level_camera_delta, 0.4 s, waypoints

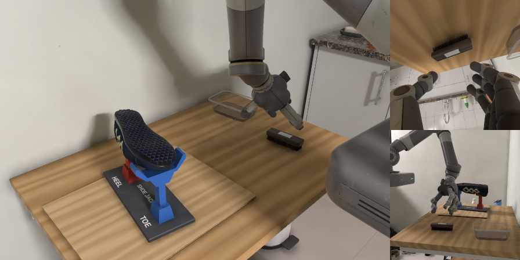R 276 474 936, 55 73 42, -41 -20 89, 79, tips 0 -52 176, 30 41 178, 0 51 178, -30 41 178. Base. Camera 588, 0 49 87, 100 1 0

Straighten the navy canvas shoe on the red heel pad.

R497498504502524525486t500506500i500499500m500494500r500499500 B500500500
